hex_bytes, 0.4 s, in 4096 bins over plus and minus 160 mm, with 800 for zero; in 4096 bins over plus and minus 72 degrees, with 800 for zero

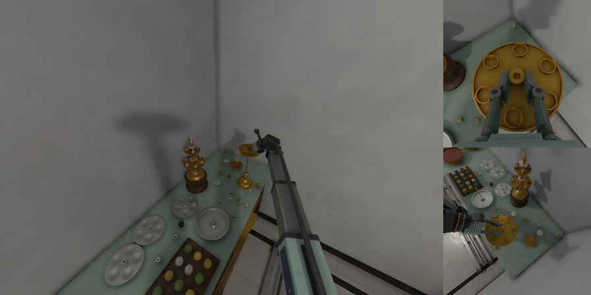R 203 574 850, -30 65 70, 92 0 40, 23. Base. Camera 908, 0 56 83, 100 0 0

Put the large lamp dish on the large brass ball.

7C779E7DA800800800DF4800800800
